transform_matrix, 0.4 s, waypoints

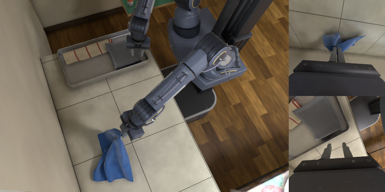R 412 -39 155, 0 0 -100, -91 41 0, 36. L 631 336 199, 37 2 -93, -5 100 0, 3. Base. Camera 714 575 1230, -21 -33 -92, -92 39 7
right matrix: -0.411 -0.912 -0.002 0.412 -0.912 0.411 -0.005 -0.039 0.005 0.000 -1.000 0.155; gripper: 0.036
left matrix: -0.928 -0.046 0.370 0.631 -0.044 0.999 0.015 0.336 -0.370 -0.002 -0.929 0.199; gripper: 0.003
base: 0.000 0.000 0.000

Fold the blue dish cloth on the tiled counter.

right matrix: -0.409 -0.912 -0.001 0.412 -0.912 0.409 -0.003 -0.039 0.003 0.000 -1.000 0.155
left matrix: -0.903 0.012 0.430 0.612 0.011 1.000 -0.004 0.303 -0.430 0.001 -0.903 0.254; gripper: 0.006
